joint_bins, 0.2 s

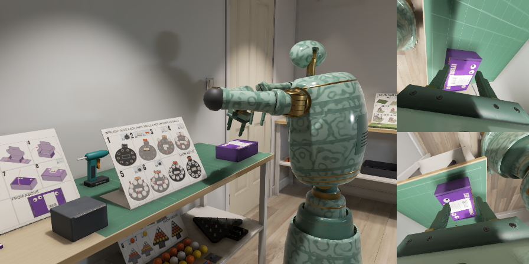R joints 109 52 -93 118 129 -85 -1, 450 -143 974, 0 36 -93, -100 1 0, 60. L joints 108 50 -91 139 102 -93 31, 423 135 972, 37 -19 -91, 93 7 36, 60. Torso joints 258. Base. Camera -386 1436 1249, 62 -77 -18, -78 -62 -1

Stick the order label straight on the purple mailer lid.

144 138 123 140 142 110 139 138 132 153 138 119 162 134 90 140 127 128 128 128
